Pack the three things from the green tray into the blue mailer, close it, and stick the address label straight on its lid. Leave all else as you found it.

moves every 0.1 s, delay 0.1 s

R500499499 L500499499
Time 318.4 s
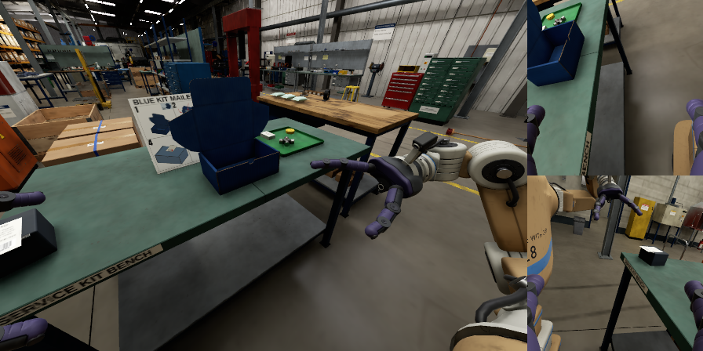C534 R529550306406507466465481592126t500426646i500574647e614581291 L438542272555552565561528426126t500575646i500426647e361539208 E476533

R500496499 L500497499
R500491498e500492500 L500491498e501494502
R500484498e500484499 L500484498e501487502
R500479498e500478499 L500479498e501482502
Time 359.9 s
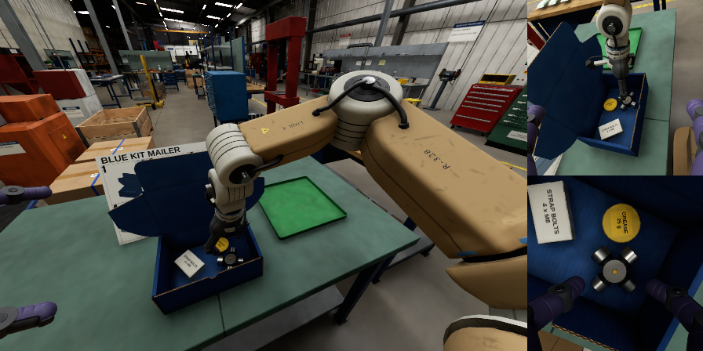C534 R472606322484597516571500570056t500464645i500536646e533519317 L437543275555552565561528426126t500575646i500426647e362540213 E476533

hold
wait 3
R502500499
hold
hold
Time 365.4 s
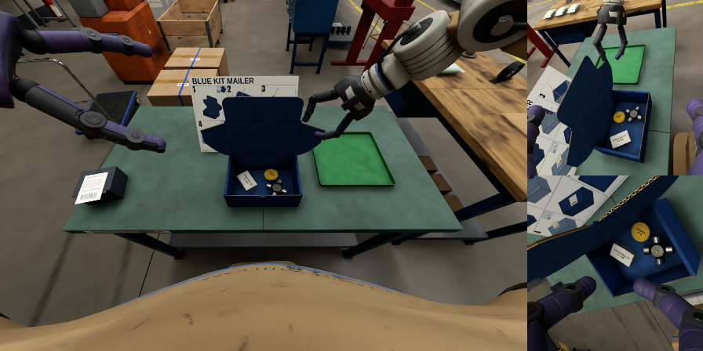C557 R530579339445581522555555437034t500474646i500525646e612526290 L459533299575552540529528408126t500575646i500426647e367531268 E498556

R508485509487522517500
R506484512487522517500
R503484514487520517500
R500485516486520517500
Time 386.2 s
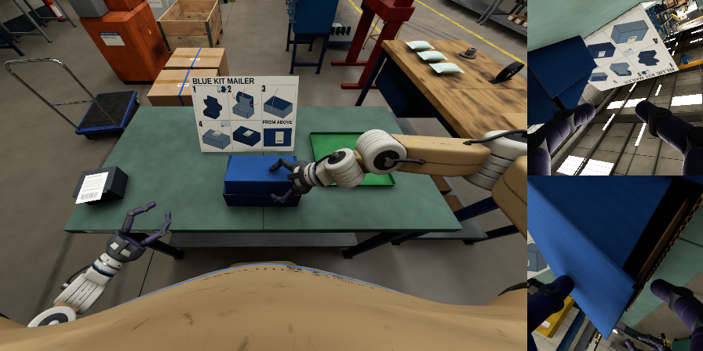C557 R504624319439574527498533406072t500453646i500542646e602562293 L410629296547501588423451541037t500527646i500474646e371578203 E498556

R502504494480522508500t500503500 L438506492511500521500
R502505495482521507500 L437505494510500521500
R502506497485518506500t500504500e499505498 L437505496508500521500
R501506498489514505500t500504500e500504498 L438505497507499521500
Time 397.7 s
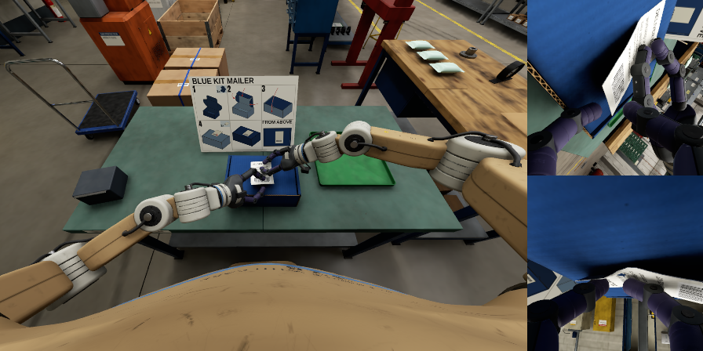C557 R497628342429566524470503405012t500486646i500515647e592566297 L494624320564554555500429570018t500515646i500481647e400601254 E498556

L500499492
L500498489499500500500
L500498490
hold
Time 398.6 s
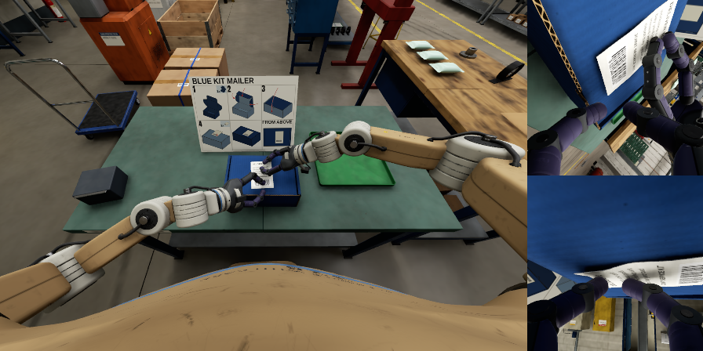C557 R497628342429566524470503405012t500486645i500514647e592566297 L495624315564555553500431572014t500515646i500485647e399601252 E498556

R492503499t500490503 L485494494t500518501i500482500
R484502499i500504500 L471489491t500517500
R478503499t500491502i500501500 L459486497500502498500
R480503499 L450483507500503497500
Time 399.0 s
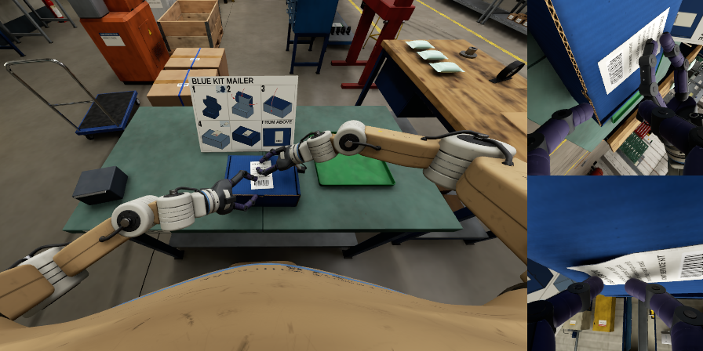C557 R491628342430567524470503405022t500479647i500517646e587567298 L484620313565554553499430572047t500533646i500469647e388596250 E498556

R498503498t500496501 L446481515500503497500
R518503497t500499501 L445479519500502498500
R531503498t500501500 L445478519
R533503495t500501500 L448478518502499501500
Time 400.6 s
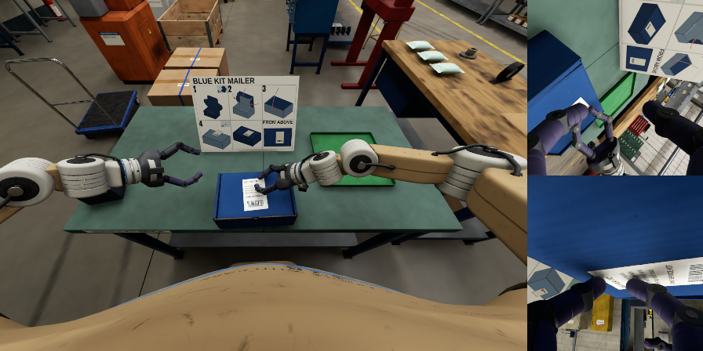C557 R496628325429566524470503405017t500484646i500518647e598570292 L446606326565553554499429570050t500533646i500467647e365571246 E498556

R524492499i500498500
R516480499
R523474501t500499500
R540476501t500497501
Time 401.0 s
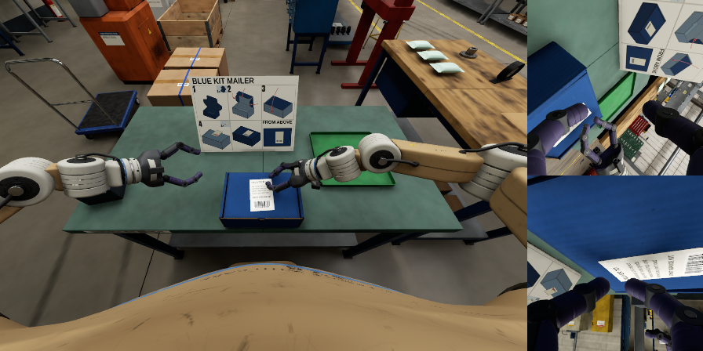C557 R505622325430567524470503405013t500487645i500516647e606564289 L446606325565553554499429570050t500533646i500467647e364571245 E498556

R553477502t500496501
R558476503
R558475502500500501500
R555475502
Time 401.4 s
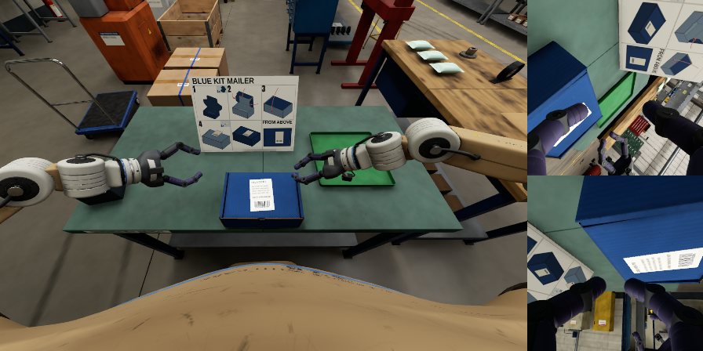C557 R528612326430567524470503405017t500483646i500516647e622555278 L446606325565553554499429570050t500533646i500467647e364571245 E498556

R545479501e522478476
R534484500
R518491500
R506496500
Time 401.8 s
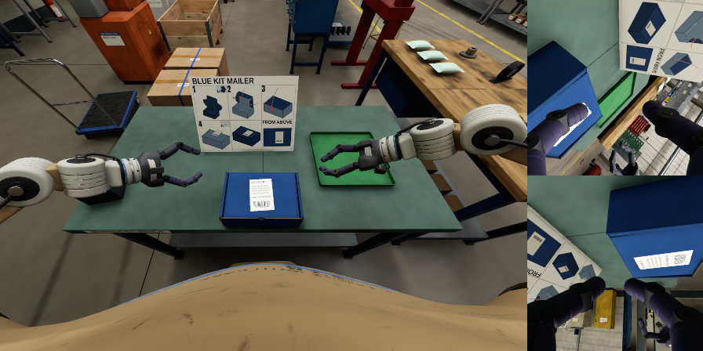C557 R543606327429567524470503405017t500483646i500516647e629548270 L446606326565553554499429570050t500533646i500467647e364571246 E498556

hold
hold
R484504491
R466510483
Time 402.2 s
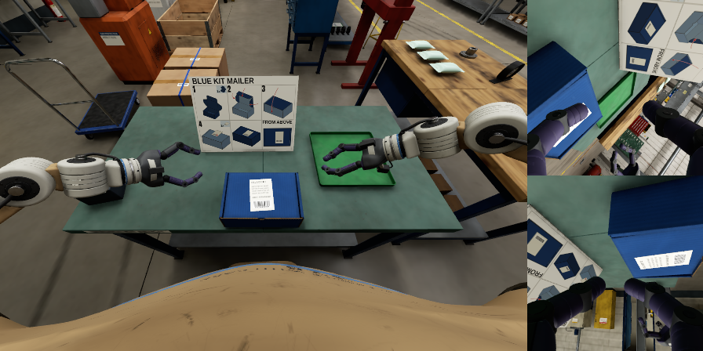C557 R541607326429567524470502405017t500483646i500516647e629549271 L446606326565553554499429570050t500533646i500467647e364571245 E498556

R454513478
R447516474
R444517472
R445517472
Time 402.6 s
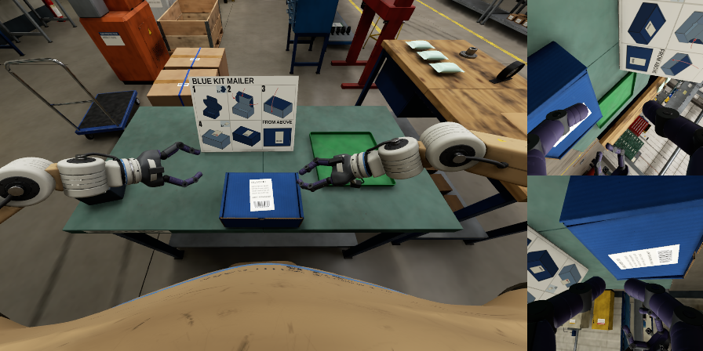C557 R519614316430567524470502405017t500483646i500516647e620558280 L446606326565553554499429570050t500533646i500467647e364571245 E498556

R448517475e462525525
R455519480
R464521487
R474523492
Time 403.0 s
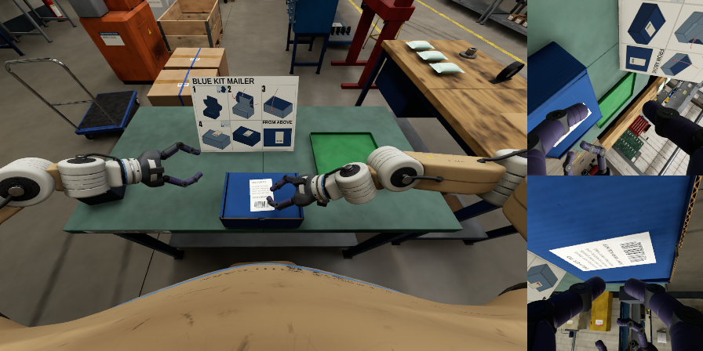C557 R498624307430567524470502405017t500483646i500516647e605569288 L446606326565553554499429570050t500533646i500467647e364571245 E498556

R486520496
R496515499
R501508502500500500500
R502502506
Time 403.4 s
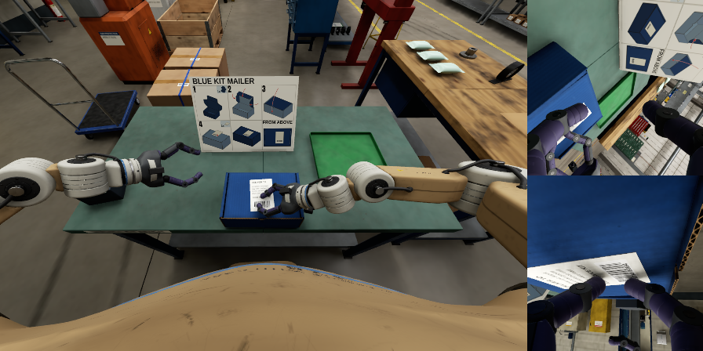C557 R495629307429567524470502405016t500484645i500516647e601574287 L446606326565553554499429570050t500533646i500467647e364571245 E498556

R502501513
R502501521
R502501526t500496502
R502502527
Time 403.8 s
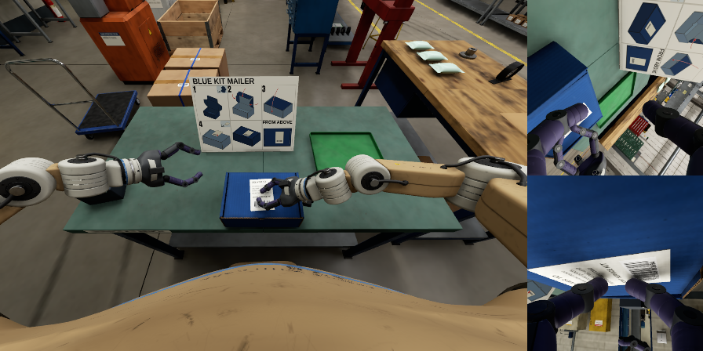C557 R495629315429567523470502405014t500487644i500517647e600573290 L446606326565553554499429570050t500533646i500467647e364571246 E498556

R502502525t500494503
R503503522t500493503i500499500
R503503517t500492503
R503504510
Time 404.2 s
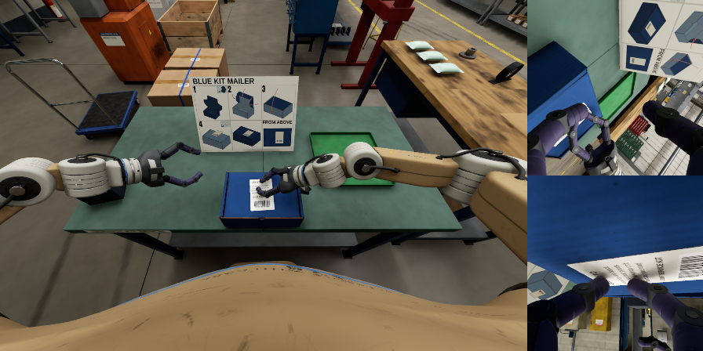C557 R495629324429566523471502404016t500486645i500519647e597571292 L446606326565553554499429570050t500533646i500467647e364571246 E498556

R503504505t500491503i500497500
Ri500496499
Rt500490503
hold
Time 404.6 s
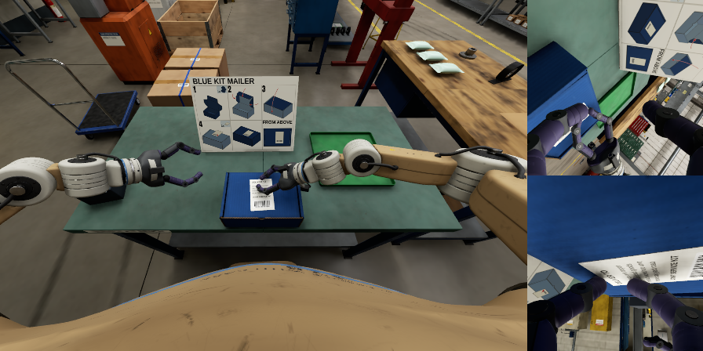C557 R495629325429566523471502404017t500484646i500517647e597571292 L446606326565553554499429570050t500533646i500467647e365571246 E498556

R503504502i500497499
R503504507t500490503i500498500
R503504514
R503504521
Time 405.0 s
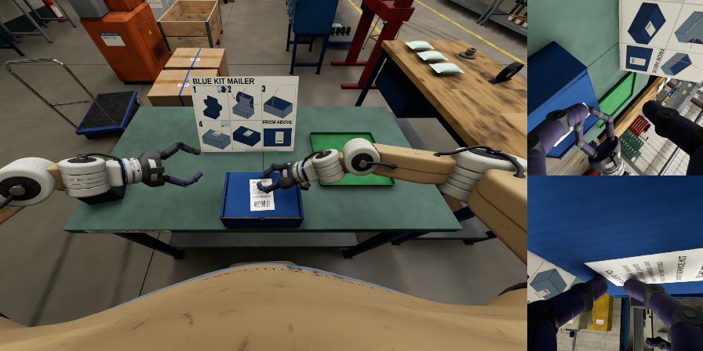C557 R494629328429566524471503404014t500485645i500515646e596570293 L446606326565553554499429570050t500533646i500467647e364571246 E498556

R504504525t500489503
R504504526t500489503i500500501
R503504525t500501500
R503505521t500507498
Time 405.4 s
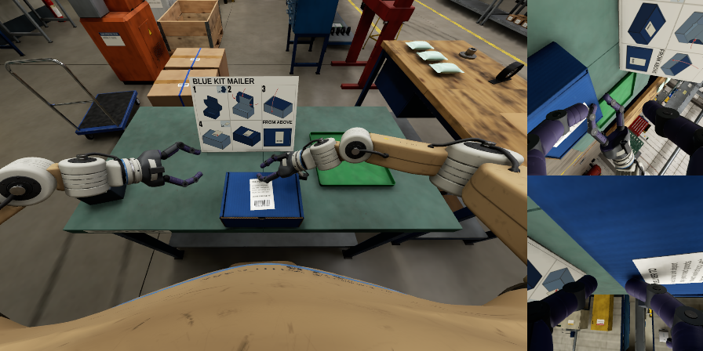C557 R494628338428566523471501404027t500475648i500518647e592568296 L446606326565553554499429570050t500533646i500467647e364571246 E498556

R503505516t500507498
R503505509i500496500
Ri500495500
Rt500501500
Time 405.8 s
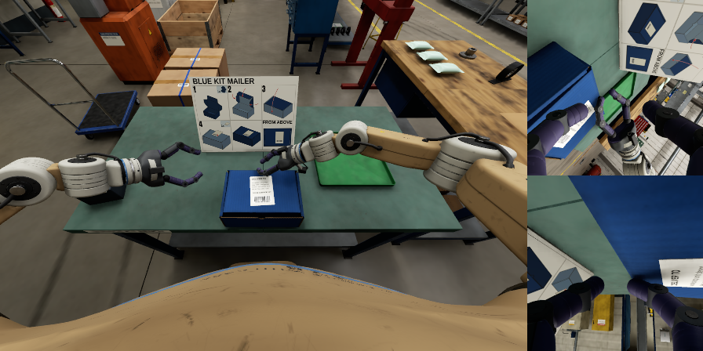C557 R494628342429566523471501404020t500482646i500519647e590568297 L446606326565553554499429570050t500533646i500467647e365571246 E498556

Ri500495500
R503505500i500495500
R502504495i500496500
R502500489i500499500
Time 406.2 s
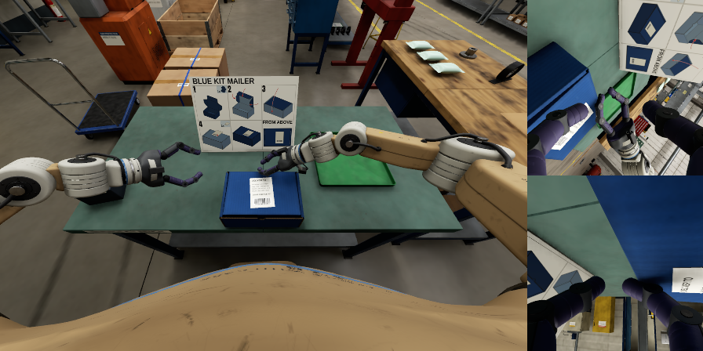C557 R495630341429567523470502405014t500483646i500513646e590568296 L446606326565553554499429570050t500533646i500467647e364571245 E498556

R502499486i500502500
R502499486i500504500
R502500487i500508502e504499499
R502500490i500509502
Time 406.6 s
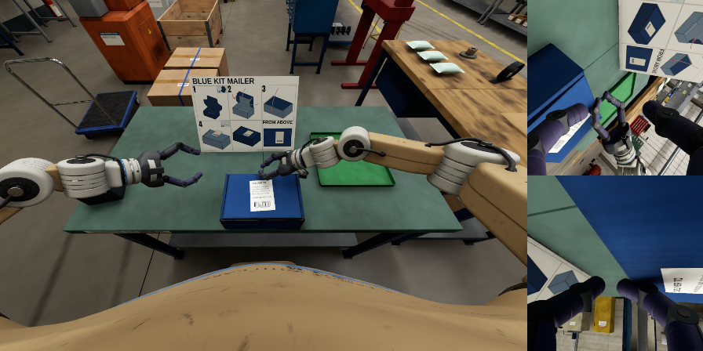C557 R495630336430567524470502405011t500483646i500510645e593569295 L446606325565553554499429570050t500533646i500467647e364571245 E498556

R502500494i500510503
Ri500510503
Ri500510503
Ri500511503
R502498496i500512503 L501499496501501500500t500494500i500506500
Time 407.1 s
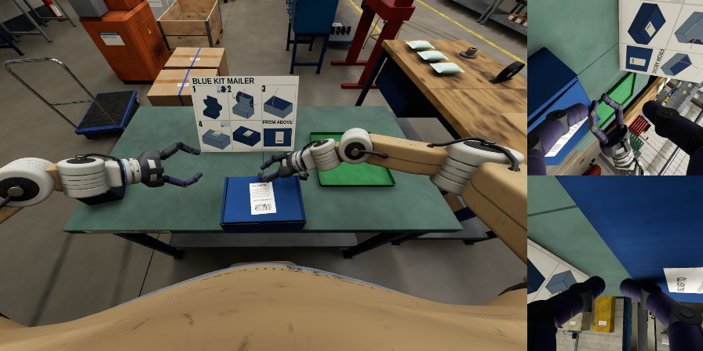C557 R495629335430567524470502405013t500483646i500512645e593568295 L446606325565553554499429570050t500533646i500467647e364571245 E498556

R501488494i500512503 L505504484504506499500t500488500i500512500
R500478490 L510510469507512497500t500488500i500513500
R499481475500499500500i500500499 L514516457509515497500t500498500i500505499
R498489459i500494499 L518520449509515498500t500489497i500518494
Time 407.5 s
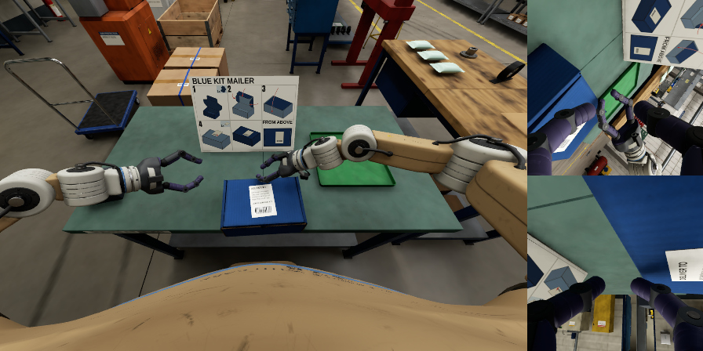C557 R495624332430567524470502405025t500483646i500524648e596566294 L449609316573547550505424565028t500522646i500478647e362570237 E498556

R497494451500498500500i500494499 L519520445508513499500t500496499i500507498
R497497449i500495499 L518520443507511500500t500486495i500519493
R497499453500498500500 L514521444504507501500t500500501i500500501
R498502459e502508494 L513524448501503503500t500492498i500511497
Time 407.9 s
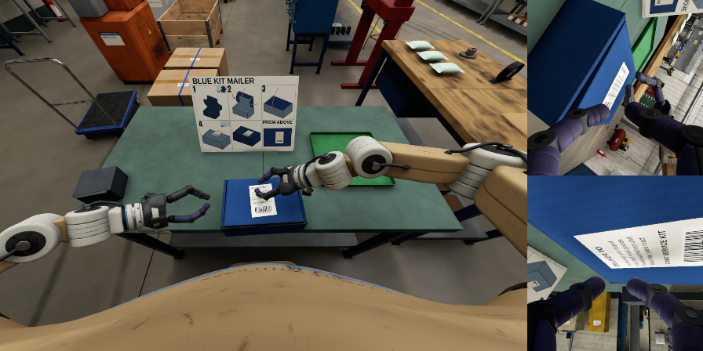C557 R493622312429567522472503404018t500483646i500517647e599570291 L457619293581542541516417554004t500513643i500492642e361570227 E498556

R499509473 L518534462499499505500t500506503i500489505
R500515488 L525541480497495506500
R501516496 L526538492497495506500
R502513499 L521526499497497504500t500503501
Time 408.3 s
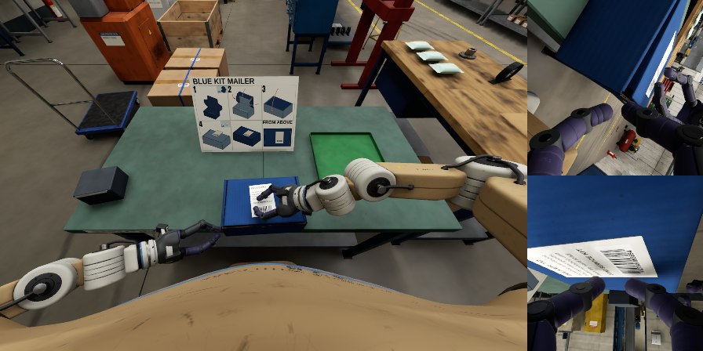C557 R493627303429567522473503404017t500483646i500516646e599575289 L465635280577548542519420557015t500517645i500485646e370583220 E498556

R501508499 L512514500498498502500
R503502498
R510495498
R520490499
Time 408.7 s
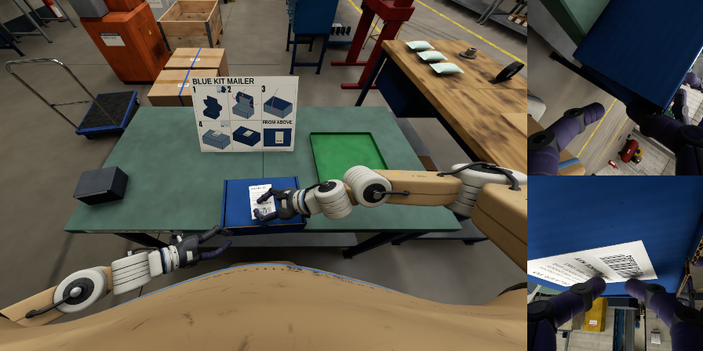C557 R493629302429567522473503404017t500483646i500516646e601575287 L469640280575551543520422559019t500518646i500483647e373587219 E498556

R524491500
R523499501
R515506501
R506509500
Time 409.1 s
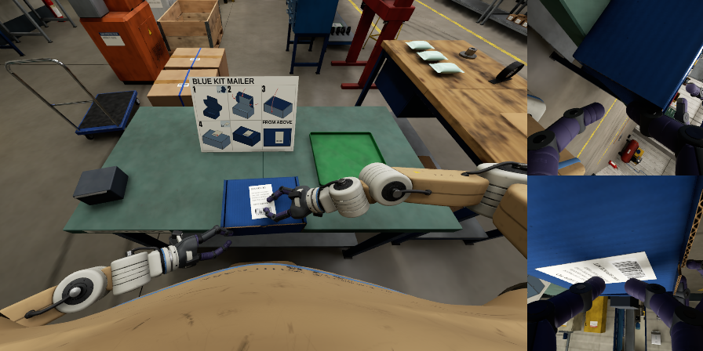C557 R502628303429567522473503404017t500483646i500516646e608572284 L469640280575551543520422559019t500519646i500483647e373587219 E498556

R501506499
hold
hold
hold
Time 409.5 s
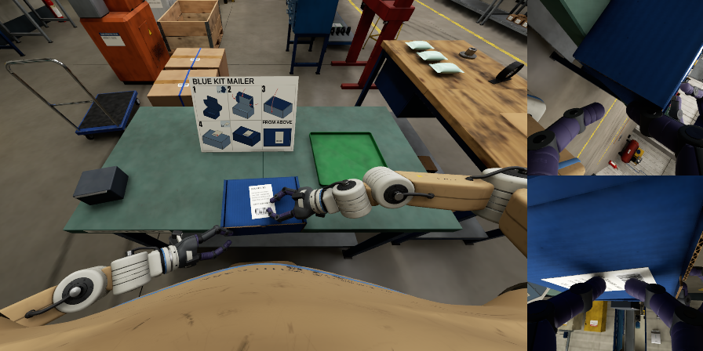C557 R503629303429567522473503404016t500483646i500516646e609573283 L469640280575551543520422559019t500518646i500483647e373587219 E498556

hold
hold
L501499500
Rt500498500
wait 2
Rt500499501
R500495499500499500500t500499501
R501484499
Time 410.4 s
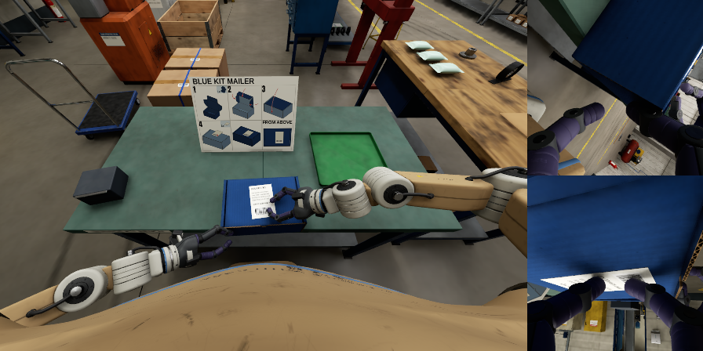C557 R503629303429567522474503404018t500482646i500516646e609573283 L469640280575551543520422559019t500518646i500483647e373587220 E498556

R503478494505495503500
R508485485513488507500t500501500
R517493473519483509500
R527498461522483509500 Lt500501501
